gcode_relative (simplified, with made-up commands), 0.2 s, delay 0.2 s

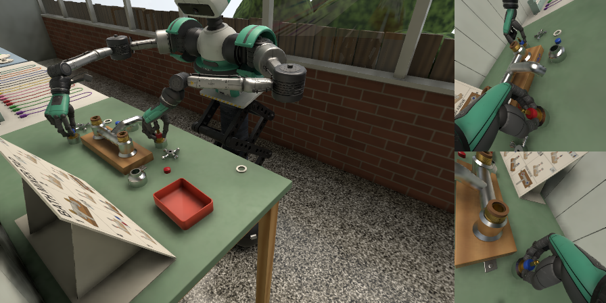R 680 -189 894, 0 0 -100, 71 71 -1, 15, tips 15 31 124, 24 60 125, 6 62 125, -10 43 56, -22 42 51. L 493 96 894, 0 0 -100, -71 71 0, 15, tips 15 -30 124, 24 -61 125, 6 -61 125, -10 -43 56, -22 -41 51. Base. Camera 943 839 1380, -61 -56 -56, -66 75 -4

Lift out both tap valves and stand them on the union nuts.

T1 G91 G1 X0.2 Y0.3 Z3.6 A0.0 B0.0 C0.0 S18.1
T1 M100 (thumb) 0.0 -4.2 1.0
T1 M100 (index) 1.0 3.9 0.8
T1 M100 (middle) 0.0 4.0 0.9
T2 G91 G1 X-0.5 Y-0.5 Z2.6 A0.0 B0.0 C0.0 S17.7
T2 M100 (thumb) 0.0 4.1 1.0
T2 M100 (index) 0.0 -3.0 1.0
T2 M100 (middle) 0.0 -3.0 1.0
